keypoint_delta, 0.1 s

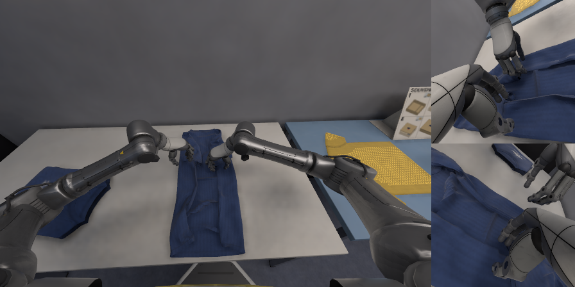R 18 599 411, 7 100 0, -100 7 2, 40, tips 14 22 134, 25 79 136, 7 79 135, -12 79 131. L -146 537 407, 0 100 0, -83 0 -55, 40, tips 14 -23 134, 25 -79 136, 6 -79 135, -11 -80 132. Base. Head 0 46. Camera 645, 0 72 69, 100 0 0

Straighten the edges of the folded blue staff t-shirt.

R498510493496501500505501500t500500500i500500500r500500500 L500500500496500498504500503t500500500i500500500m500500500r500500500 B500500500 E500500
